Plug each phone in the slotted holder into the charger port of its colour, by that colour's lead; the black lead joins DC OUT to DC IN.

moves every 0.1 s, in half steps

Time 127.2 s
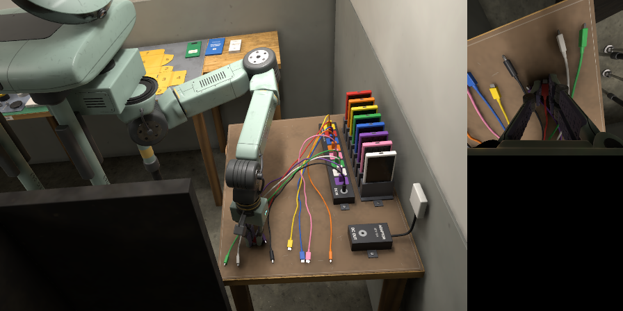C541 R481720413499600500407500536012e499642500

hold
R495498496500498500500
R492496489500492500500
R489496483500490500500
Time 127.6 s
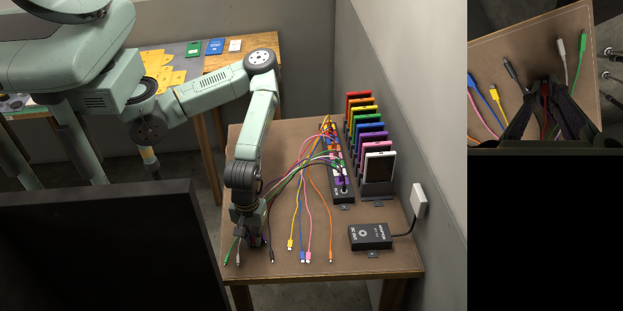C541 R480719412500600500406500533012e500641499

R488498482500488500500
R489502483500490500500
R492504489500492500510
R496504493500496500508
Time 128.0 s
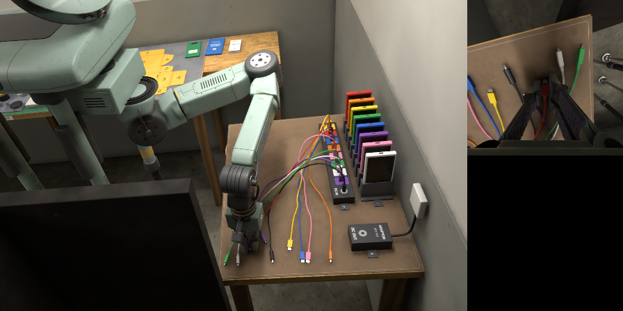C541 R478720409500600500404500527012e501641495

hold
hold
hold
hold
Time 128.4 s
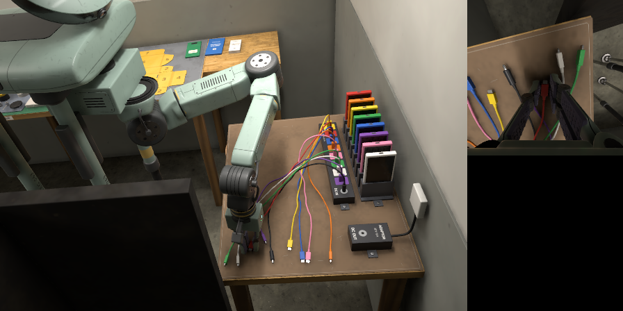C541 R478720408500600500404500527020e501641494

hold
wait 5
R504500512500502500500
R507500521500506500500
R509500525500508500500
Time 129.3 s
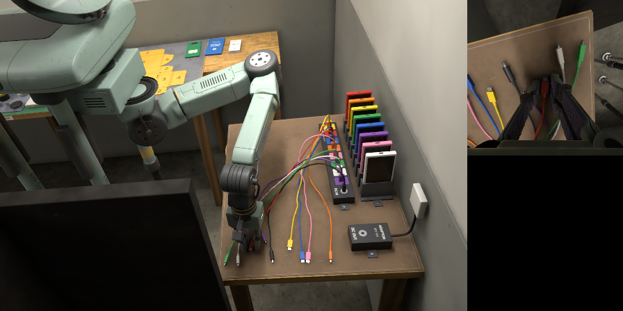C541 R479720411500600500404500528020e500641497

R509500520500506500500
R505502513
hold
R500500500
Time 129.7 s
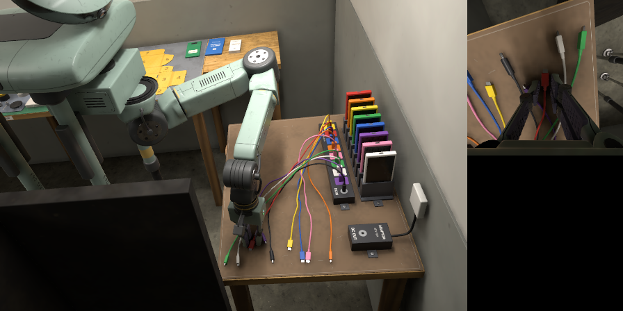C541 R480720413500600500405500531020e499641500

R500500500500500500490
R500500500500500500480
hold
hold
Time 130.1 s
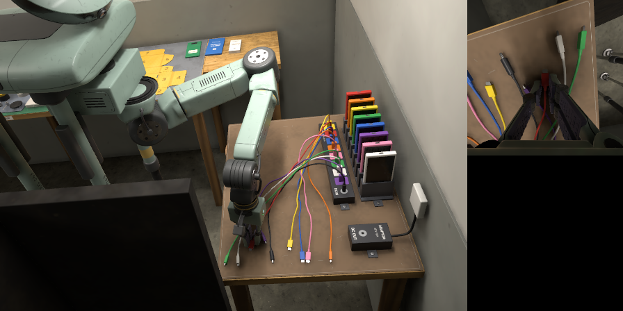C541 R480720413500600500405500531012e499641500

hold
hold
hold
hold
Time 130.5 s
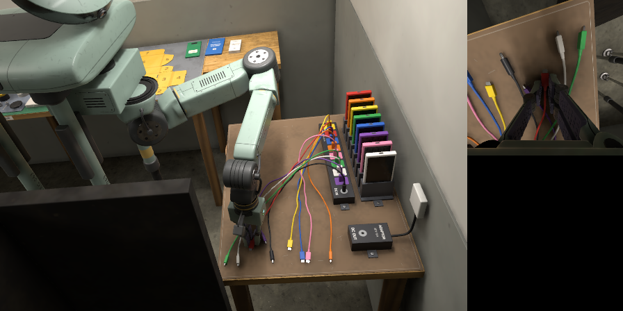C541 R480720413500600500405500531012e499641500

R505476504
R512450509
R522428515504500500500e488470520
R536420521509498500500
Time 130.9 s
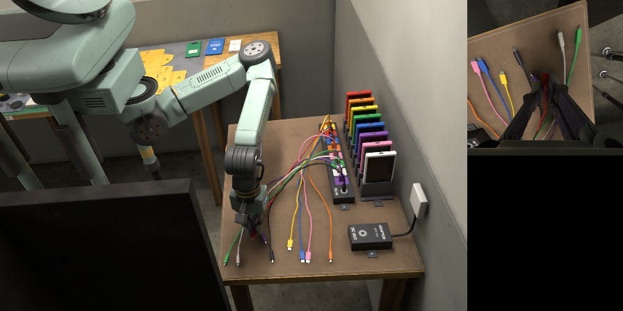C541 R483709416500600501405500531012e498637503

R562438523519494497500
R588464523528490494500
R602488516533490494500
R607498508535490493500
